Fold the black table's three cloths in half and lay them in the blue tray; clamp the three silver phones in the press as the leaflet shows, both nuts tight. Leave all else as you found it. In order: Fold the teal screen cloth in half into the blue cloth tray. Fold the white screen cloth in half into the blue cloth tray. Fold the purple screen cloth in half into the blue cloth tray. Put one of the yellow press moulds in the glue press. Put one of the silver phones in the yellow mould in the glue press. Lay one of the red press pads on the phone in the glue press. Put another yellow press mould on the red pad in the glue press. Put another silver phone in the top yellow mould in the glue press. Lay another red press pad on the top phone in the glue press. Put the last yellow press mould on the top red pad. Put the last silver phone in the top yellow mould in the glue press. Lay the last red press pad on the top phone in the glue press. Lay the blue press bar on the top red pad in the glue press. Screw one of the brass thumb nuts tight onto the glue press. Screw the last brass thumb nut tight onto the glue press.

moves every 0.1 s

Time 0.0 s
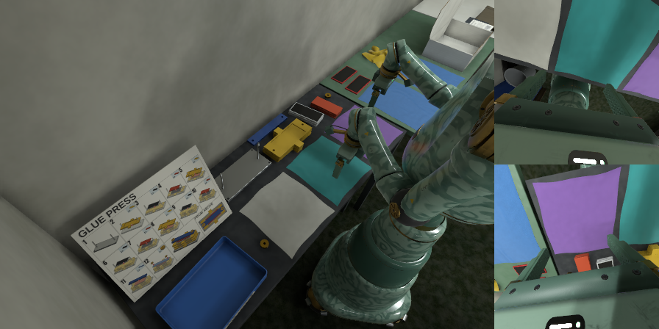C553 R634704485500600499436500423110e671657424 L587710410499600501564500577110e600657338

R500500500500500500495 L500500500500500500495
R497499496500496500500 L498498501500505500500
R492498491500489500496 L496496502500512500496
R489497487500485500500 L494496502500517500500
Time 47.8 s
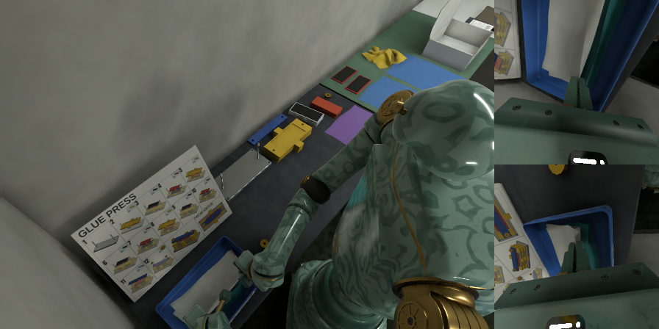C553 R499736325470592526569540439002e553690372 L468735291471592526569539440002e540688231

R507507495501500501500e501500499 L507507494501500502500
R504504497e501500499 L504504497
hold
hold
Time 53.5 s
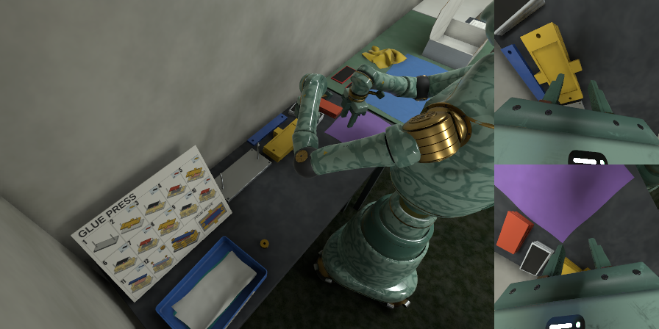C553 R605716469499600503523503403046e671686483 L559715459499600503523503403046e548676388

hold
hold
hold
hold
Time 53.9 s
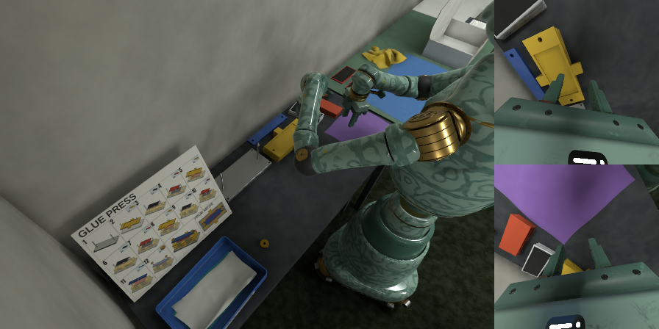C553 R605716470499600503522503403046e672686483 L560715460499600503523503403046e549676388

hold
hold
hold
R508500505500498500500 L510499501500498500500
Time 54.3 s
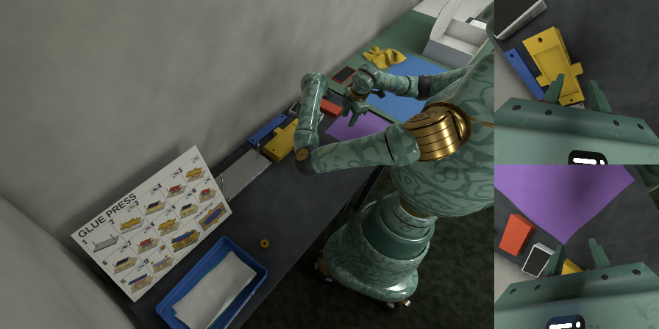C553 R605716470499600503522503403046e672686483 L560715460499600503523503403046e549676388

R517500510500495500503 L521499503500495500500
R523500514499494500500 L528500504500494500500
R526500516499493499500 L532501504499493500503
R529500518500492499500 L537501504499492500500
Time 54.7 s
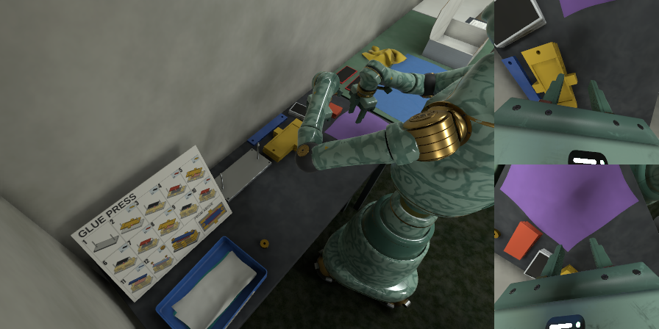C553 R614716476499600503531503405049e681686488 L571715461499600502532503405049e550676393

R532501521500492499500 L540501505500492500500e510504517
R534504522499491499500 L543502506500492500500e513506519
R535506522499491499503e537505505 L544504506500491500500e514505521
R534507522500491500500e537507500 L543507505500490499500e516506520
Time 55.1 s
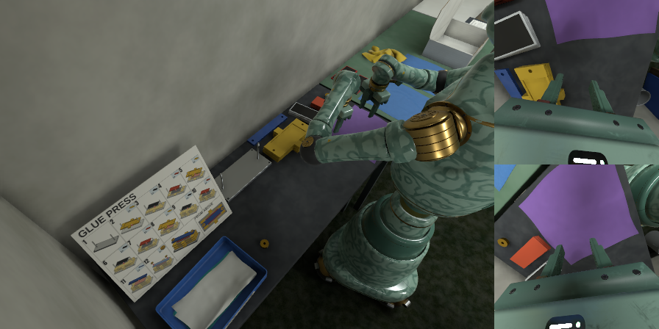C553 R629718485499600501544502410051e697688493 L590717464498600502544503410049e555678401

R532509521500490500500e535508496 L541510505500490499503e518508519
R530513519500490499500e531508493 L538513504499491500500e520509517
R527516518500491499500e527509488 L535515504499491500500e521511513
R523518515500491499500e521512483 L529518503500491500500
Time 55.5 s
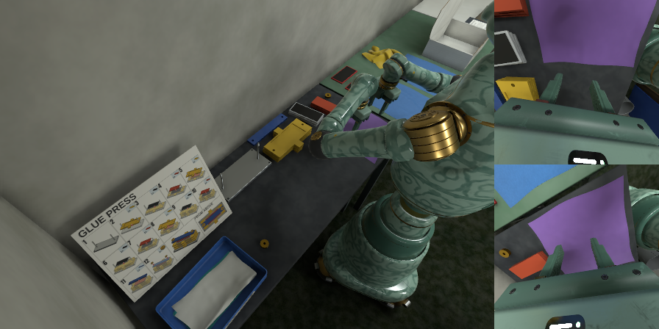C553 R643723494499600501557501418052e711692489 L607723466499600501557502418052e564682409

R518520511500492499503e515514479 L523520502501492499500
R513522508500492499500e510514478 L516521502500492499500
R509523505500493499500e505513478 L511522501500493500503
R505522503500494500500e501512478 L507522500500494500500
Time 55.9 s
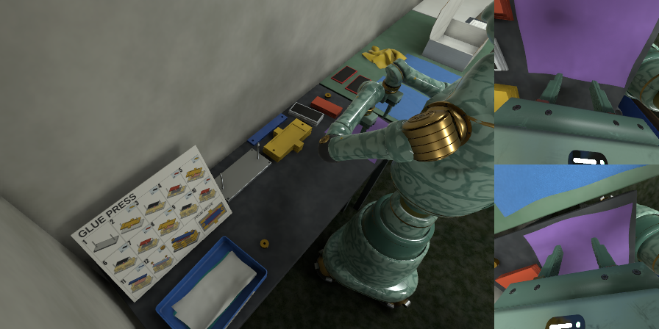C553 R649733498500600500567500425055e716698480 L615732467499600500567501426054e572688409

R502519501501495500500e498510480 L504519500501495500500
R501511500e498506488 L502511500
R501503500500499500500e499502496
L500499499500500500500
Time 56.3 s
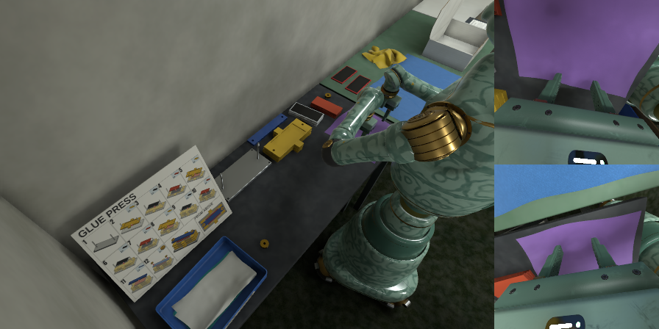C553 R650739498500600500570500429055e716701474 L616738467499600501570501429055e575690407

hold
hold
L500500500
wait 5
R499499499
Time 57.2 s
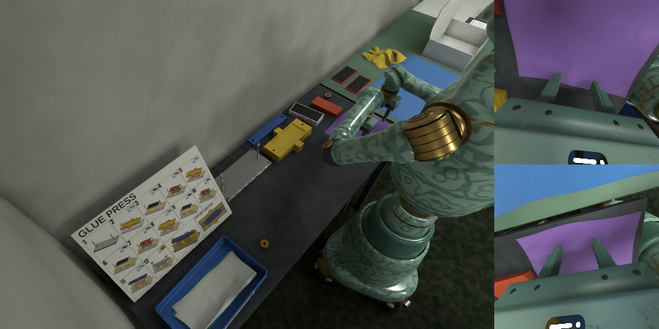C553 R650739498500600500570500429055e716701474 L616738467499600501570501429055e575690407

hold
hold
hold
R501504500 L501504500
R501509500e497505489 L501509501
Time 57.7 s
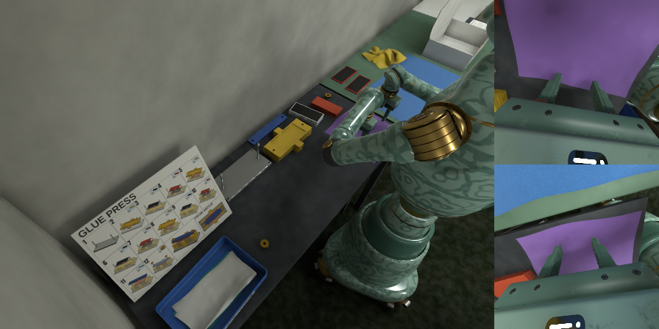C553 R650739498500600500570500429055e716701473 L616738467499600501570501429055e575690407

R501511500e496507485 L502511501
R501511500e496506486 L502511500
R500509500e496505488 L501509500
R500506499e496504490 L500506500
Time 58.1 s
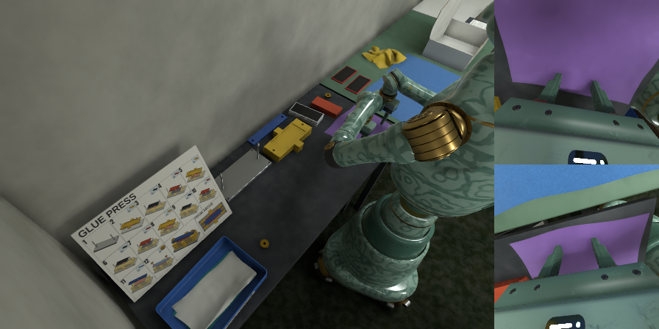C553 R650744498500600499570500429055e713704467 L617743467499600501570501429055e577692406

R500505500e496503491 L500505499
R500505500e496503491 L501505499
hold
hold
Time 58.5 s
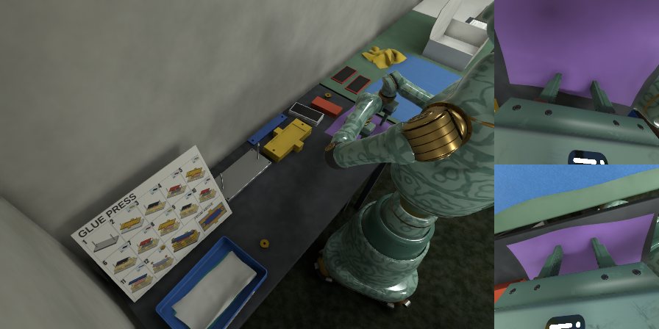C553 R650746498500600500570500429054e712705464 L617744467499600501570501429055e577692406

hold
R500501499501500500490 L500502500500500500490
R500501499501500500490 L500502500500500500490
R500501500500500500490 L500502500500500500490
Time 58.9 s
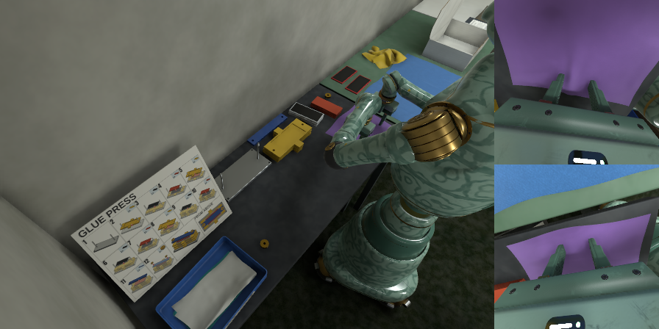C553 R650746498500600500570500429045e712705464 L617744467499600501570501429046e577692406

hold
R500501501500500500509 L500502500500500500503
R500501501
hold
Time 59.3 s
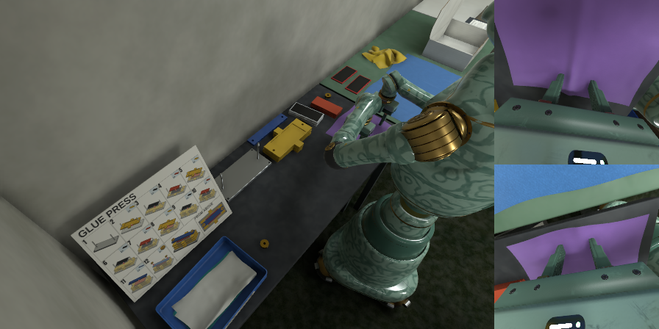C553 R650746498501600500570499429046e712705465 L617744467499600501570501429047e577692406

hold
R500501500500500500490 L500502500500500500490
R500501500500500500490 L500502500500500500490
hold
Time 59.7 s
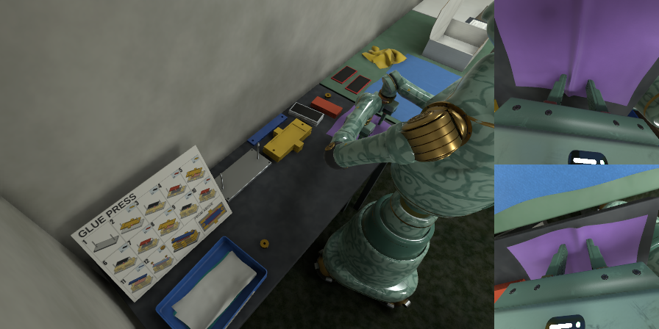C553 R650746498501600500570499429037e712705465 L617744467499600501570501428038e577692406

hold
R500501500500500500492 L500502500500500500490
L500502500500500500490
L500502499500500500494
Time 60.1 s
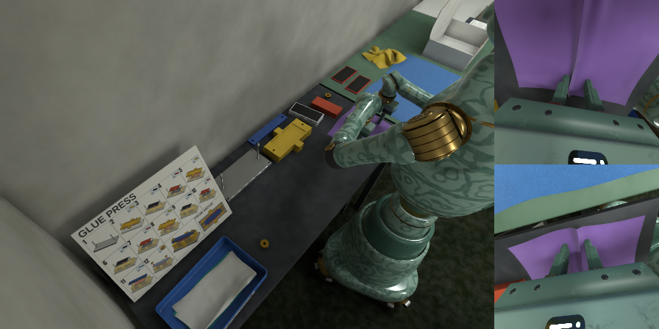C553 R650746498501600500570499429029e712705465 L617744467500600501570501428028e577692406

L500502499500500501503
R500501500500500500490 L500502500500500501492
R500501500500500500490 L500502499500500500490
R500501500500500500503
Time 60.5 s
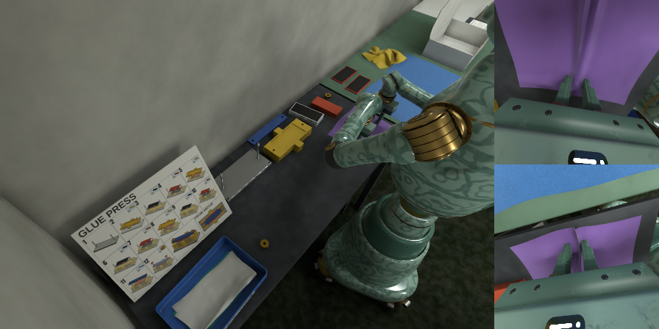C553 R650746498500600500570499429020e712705465 L617744467499600501570501428021e577692406

L499502500
R500501500500500500490 L499502500500499500492
R500501500500500500490
hold
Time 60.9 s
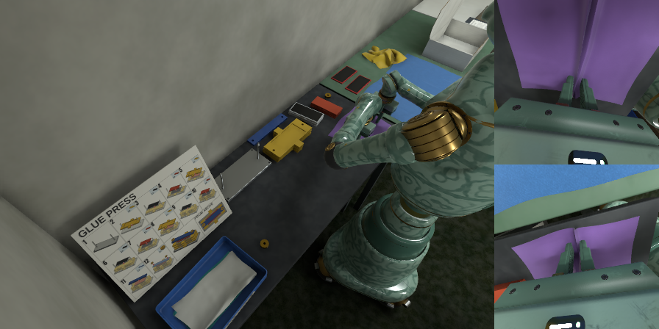C553 R650746498500600500570499429013e712705465 L617744467500600501570501429014e577692406

hold
R500501499500500500494 L499502500500500501493
L499502500500500501493
L499502500500500500504
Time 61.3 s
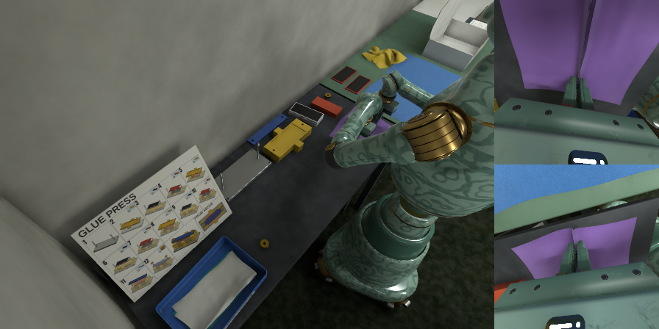C553 R650746498500600500570499429005e712705465 L617744467499600501570501429008e577692406

R500501500500500500503
L500502499
R500501500500500500495 L500502499500500500495
hold
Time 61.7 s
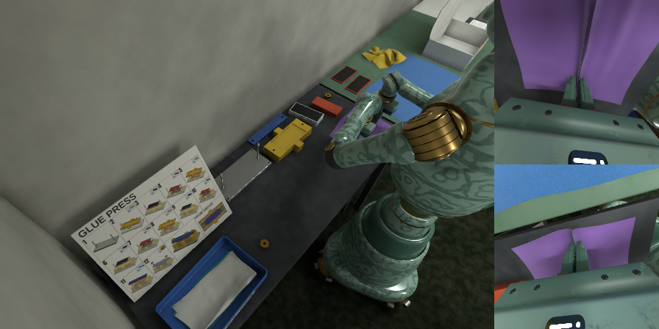C553 R650746498501600500570499429002e712705465 L617744467499600501570501429003e577692406

hold
hold
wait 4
R499494500 L499495500499500500500
R499487501501501501500 L499488500499501500500
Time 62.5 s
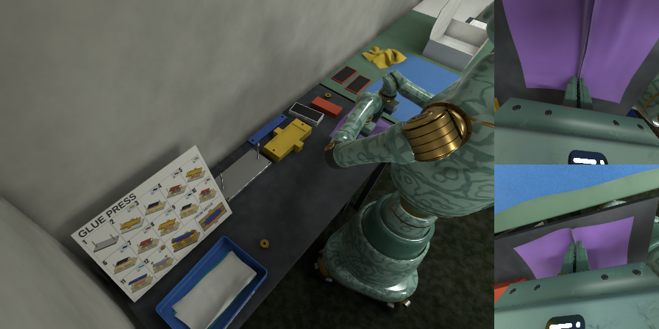C553 R650744498500600500570500429002e712705465 L617743467500600500570501429003e577692406

R499480501 L498480501
R499475500 L498475501
R497471501500500500500 L497471501
R496468501500501501500 L495469502500501501500
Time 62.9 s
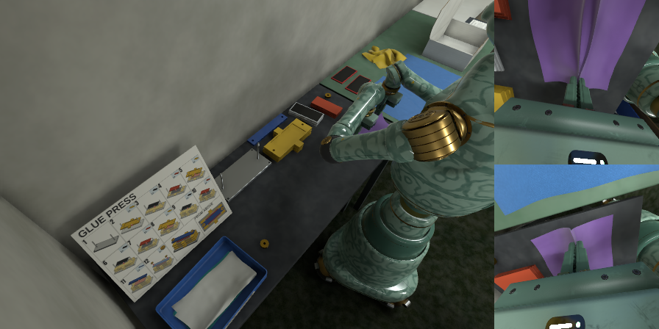C553 R649732499499600501569502428002e713702473 L615731468499600501569501428003e573688409

R495467501501501501500 L494467502501501501500
R494466500501501501500 L493465502502501501500
R492466500501501502500 L490466502502501502500
R490467499501502502500 L488468502501502502500e485479509
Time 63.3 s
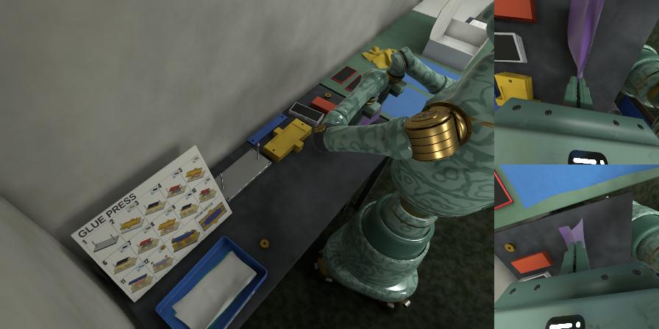C553 R646717499497600504568505427002e712695485 L611716469497600504568505427003e566679414

R489470499502502502500 L487471501501502502500e486481506
R488473498502502502500 L485474501502502503500e485481504
R487477497502502502500 L484478500502502502500e486483501
R486481497502503502500 L483481500502502502500e487486497
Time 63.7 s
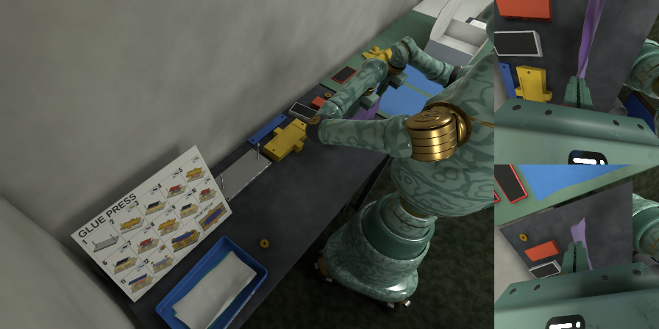C553 R640706498494600508565510425002e708686497 L605706469494600507565510425003e560671415

R485485496501503502500 L483485500502502502500
R486489496501502502500 L485489499501503501500
R489493497 L487493499501502501500
R491495497501501501500 L489495499501501501500
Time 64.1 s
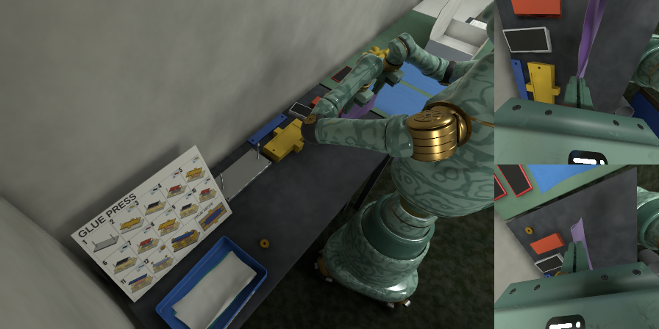C553 R634702497492599510563512423002e702682500 L598701469492599510563512423003e555668413

R495497498 L494498499
hold
hold
hold
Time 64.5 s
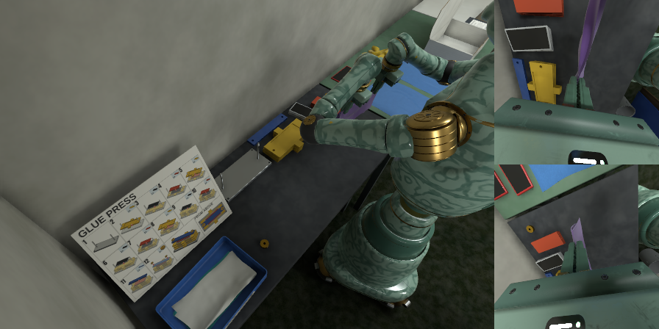C553 R634702497492599510562513423002e701681500 L597701469492599510562513423003e555667412

hold
hold
hold
hold
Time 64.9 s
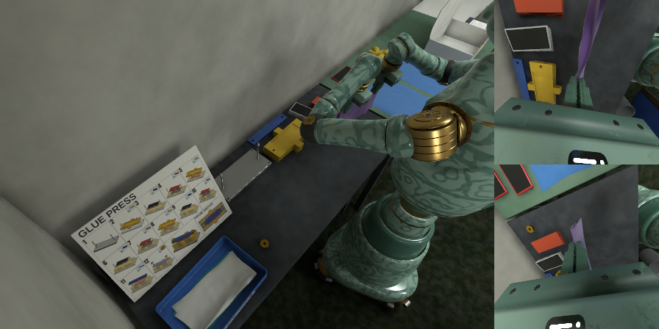C553 R634702497492599510562513423002e701681500 L597701469492599510562513423003e555667412

hold
hold
hold
hold
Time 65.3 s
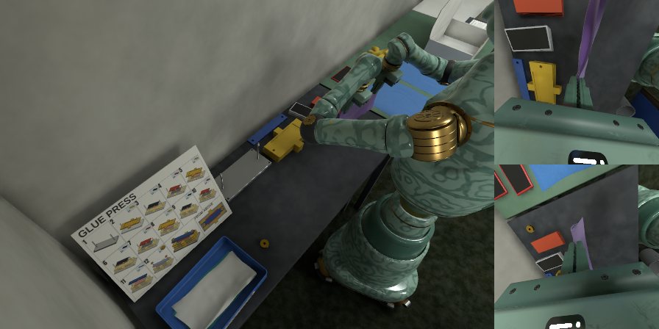C553 R634702497492599510562513423002e701681500 L597701469492599510562513423003e555667412

B500501501
B501506507
B503515516
B504524526
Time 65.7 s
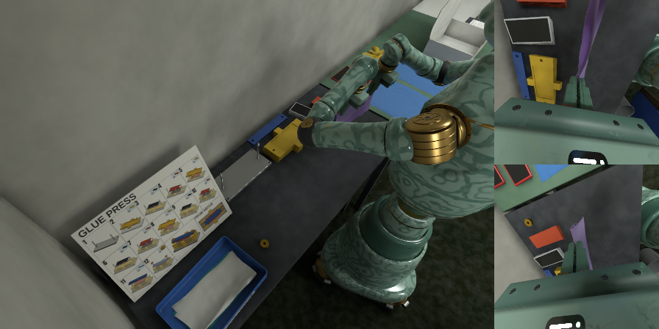C553 R626702494491599510565513425002e695681499 L591701465491599509565513425003e551667408

B505533535
B506542544
B507548552
B507554558
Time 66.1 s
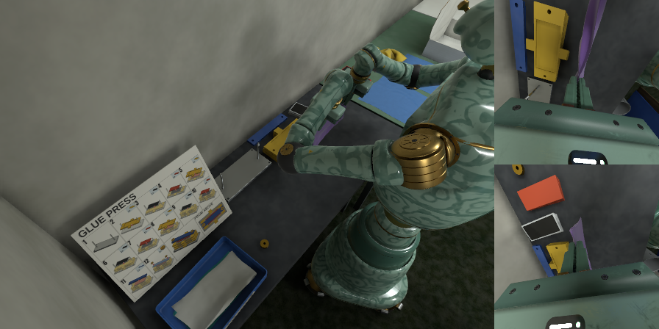C553 R595702477490599508575513435002e666681494 L564701443490599508575513435003e535667384

B508559563
B508563567
B508565569
B508566570
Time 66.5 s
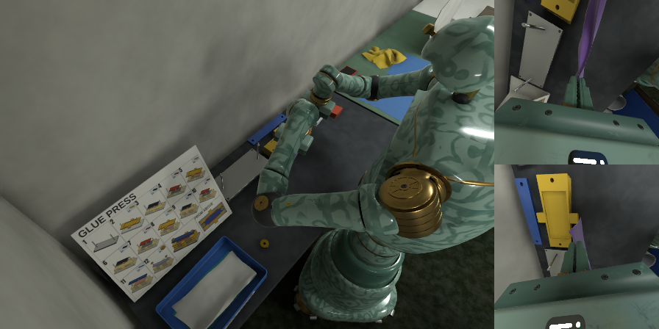C553 R555702446489599506587513452002e622681477 L532701406489599506587512452003e516667343

B508564569
B508562566
L502499500500500501500 B508558562
L501499500 B507553557
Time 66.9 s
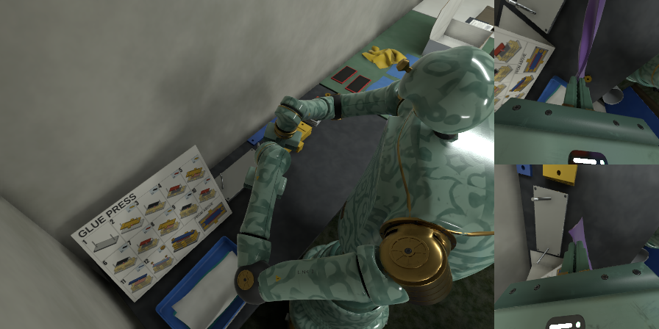C553 R524702409488599504595513470002e582681453 L509701366488599504595513470003e506667300

B506547550
B506540542
B505531533
B503522524
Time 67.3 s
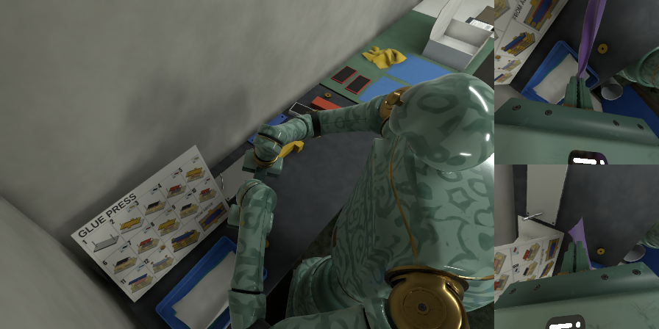C553 R509702384488599503598513482002e560681432 L500701339487599503597513482003e505667271

B502513514
hold
hold
hold
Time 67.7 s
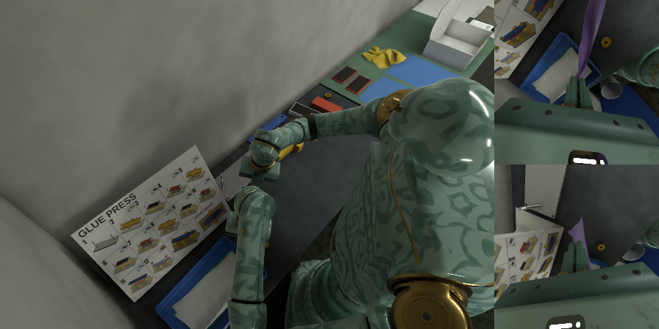C553 R508702381487599502598513484002e556681428 L499701336487599502598513483003e505667265

hold
hold
hold
hold
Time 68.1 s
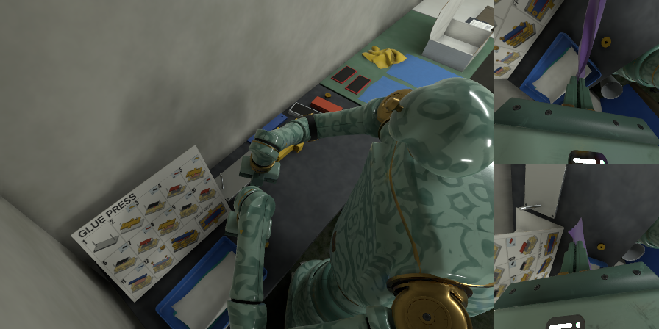C553 R508702381487599502598513484002e556681428 L499701336487599502598513483003e505667265

hold
hold
hold
hold
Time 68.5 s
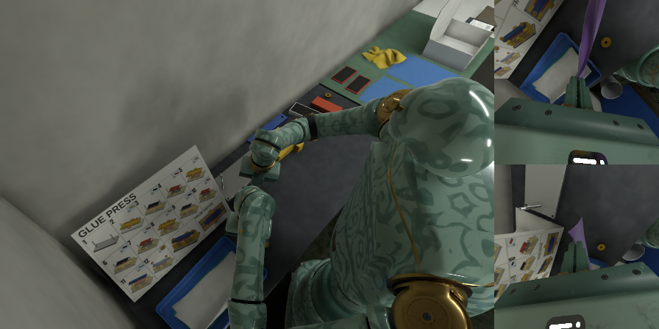C553 R508702381487599502598513484002e556681428 L499701336487599502598513483003e505667265

hold
hold
R492499491500505501500 L484498492500505500500
R483498482500510501500 L468497485500510501500
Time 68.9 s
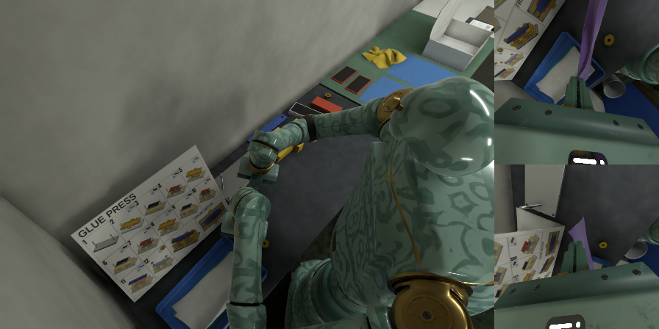C553 R505702378487599503597513478002e555681427 L494700334487599503597513478003e505668264

R478497479500511501500 L461498483501510501500
R477497480500510502500 L462498485501510502500e507510494
R478497483500510503500 L463497487501510503500e507510498
R478498484500510503500 L463498488501510503500e505508501
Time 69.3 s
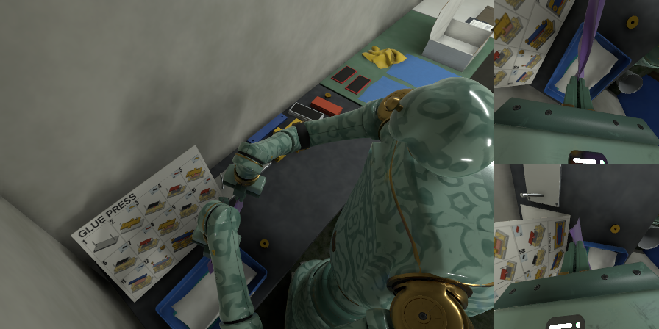C553 R495701370486599506592515463002e546679417 L477699328486599506592515463003e508671261

R477498484501509503500 L463499489501509503500e503506504
R476499484501508503500 L463499490501508503500e502505507
R477499486501508503500 L465499492501508503500
R477499487501508503500 L467500493501508504500
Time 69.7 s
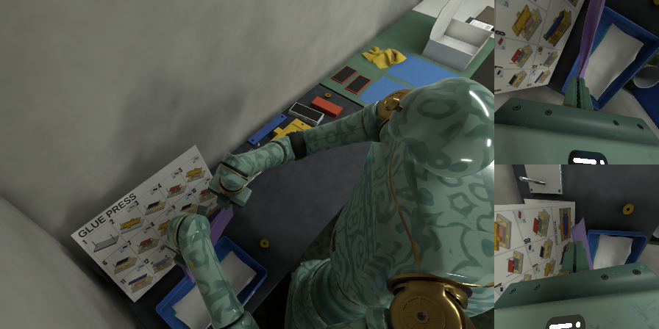C553 R484700364484598510586519452002e541678405 L461699324484598509586518452003e508673263

R477500488501508503500e492497475 L468501494501508504500
R478502489502507503500 L469502495502507503500
R479503490502506503500 L471502496502506503500
R481503491501506504500 L473503496502506504500
